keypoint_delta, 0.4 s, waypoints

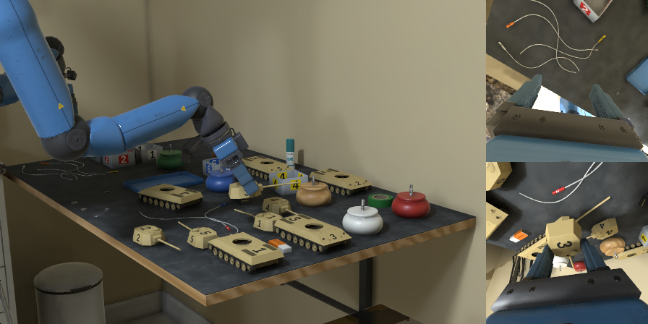R 3 451 1653, 51 86 5, -10 0 99, 55. L -544 397 2164, 4 100 7, 85 1 -53, 94. Base. Camera 557, -1 23 97, 100 3 0

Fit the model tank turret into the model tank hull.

R617503420491497488518496468 L500500500 B500500500
